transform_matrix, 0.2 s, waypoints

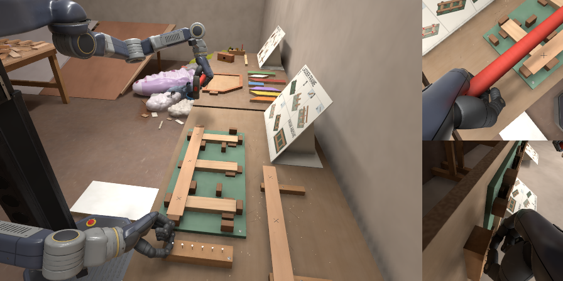R 510 -258 36, 88 -1 -47, 1 100 0, 0, tips 17 39 105, 19 52 107, 6 43 73, -10 41 65, -21 39 59. L 456 436 164, -46 -16 -88, -88 23 41, 0, tips 35 -65 102, 21 -42 64, 6 -40 64, -10 -36 60, -22 -34 57. Base. Camera 616 -606 573, -7 83 -55, 99 10 3
right matrix: -0.469 0.006 0.883 0.510 0.002 1.000 -0.006 -0.258 -0.883 -0.001 -0.469 0.036; gripper: 0.000; thumb: 0.017 0.039 0.105; index: 0.019 0.052 0.107; middle: 0.006 0.043 0.073; ring: -0.010 0.041 0.065; little: -0.021 0.039 0.059
left matrix: -0.138 -0.880 -0.455 0.456 -0.958 0.235 -0.163 0.436 0.251 0.414 -0.875 0.164; gripper: 0.000; thumb: 0.035 -0.065 0.102; index: 0.021 -0.042 0.064; middle: 0.006 -0.040 0.064; ring: -0.010 -0.036 0.060; little: -0.022 -0.034 0.057
base: 0.000 0.000 0.000

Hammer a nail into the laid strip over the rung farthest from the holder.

right matrix: -0.473 0.006 0.881 0.510 0.009 1.000 -0.002 -0.258 -0.881 0.007 -0.473 0.038; thumb: 0.018 0.044 0.103; index: 0.020 0.048 0.105; middle: 0.006 0.043 0.068; ring: -0.010 0.041 0.061; little: -0.020 0.040 0.055
left matrix: -0.136 -0.879 -0.458 0.455 -0.955 0.239 -0.176 0.435 0.264 0.413 -0.872 0.166; thumb: 0.035 -0.066 0.102; index: 0.020 -0.046 0.056; middle: 0.006 -0.047 0.059; ring: -0.010 -0.044 0.054; little: -0.024 -0.041 0.049
